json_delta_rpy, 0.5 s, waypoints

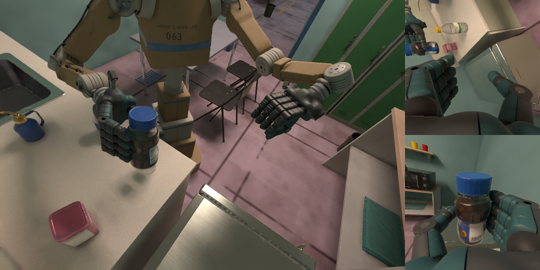R 614 -312 1271, 94 35 0, 34 -92 18, 70, tips 0 -49 180, 43 47 184, 14 47 184, -14 47 184, -43 47 184. L 673 110 1237, 3 -76 -65, 11 65 -75, 78, tips 0 52 180, 43 -52 183, 14 -52 183, -14 -52 183, -43 -52 183. Camera 933 -344 1690, -51 37 -78, 40 90 16

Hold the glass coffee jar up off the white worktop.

{"right": {"position": {"x": 40.0, "y": 132.0, "z": 6.2}, "rotation": {"roll": -2.0, "pitch": -4.2, "yaw": 2.2}, "grip": 0.35, "thumb": {"thumb_x": 0.0, "thumb_y": 30.3, "thumb_z": -6.7}, "index": {"index_x": 0.0, "index_y": -13.9, "index_z": -2.0}, "middle": {"middle_x": 0.0, "middle_y": -14.9, "middle_z": -2.0}, "ring": {"ring_x": 0.0, "ring_y": -13.9, "ring_z": -2.0}, "little": {"little_x": 0.0, "little_y": -13.8, "little_z": -2.0}}, "left": {"position": {"x": 21.7, "y": -66.3, "z": 70.5}, "rotation": {"roll": 17.9, "pitch": -25.2, "yaw": -33.9}, "grip": 0.56, "thumb": {"thumb_x": 0.0, "thumb_y": 6.6, "thumb_z": -0.2}, "index": {"index_x": 0.0, "index_y": -3.2, "index_z": -0.4}, "middle": {"middle_x": 0.0, "middle_y": -3.2, "middle_z": -0.4}, "ring": {"ring_x": 0.0, "ring_y": -3.2, "ring_z": -0.4}, "little": {"little_x": 0.0, "little_y": -3.2, "little_z": -0.4}}}
